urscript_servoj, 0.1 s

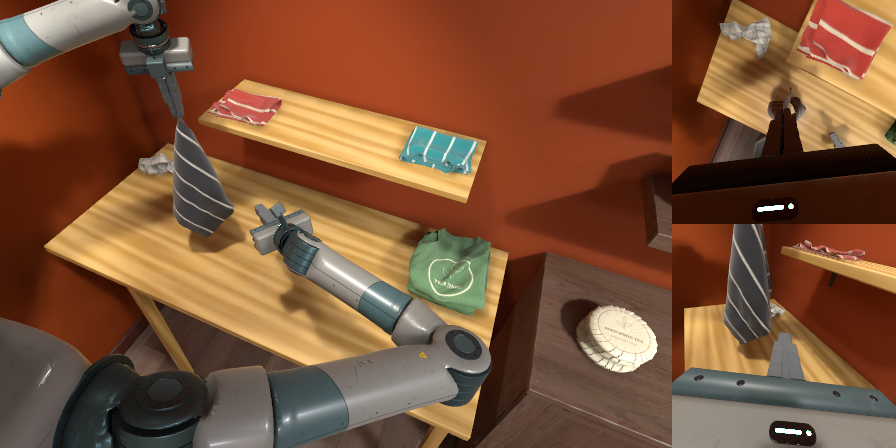R joints 60 60 -74 127 -153 30 49, 634 -140 245, 69 64 -34, 68 -73 0, 0. L joints 113 12 -88 68 98 -103 79, 705 57 456, 16 7 -98, 38 -92 0, 2. Torso joints 740. Base. Camera -31 -462 983, 66 13 -74, 21 -98 2
servoj([1.0407, 1.0529, -1.2847, 2.2244, -2.6730, 0.5175, 0.8485]) # right
rq_move(255) # right
servoj([1.9677, 0.2167, -1.5358, 1.1900, 1.7114, -1.7909, 1.3732]) # left
rq_move(251) # left
set_torso([0.740])
set_base([0.000, 0.000, 0.0000])

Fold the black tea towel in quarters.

servoj([1.0401, 1.0528, -1.2843, 2.2243, -2.6738, 0.5173, 0.8487]) # right
rq_move(255) # left
set_base([0.000, 0.000, -0.0004])
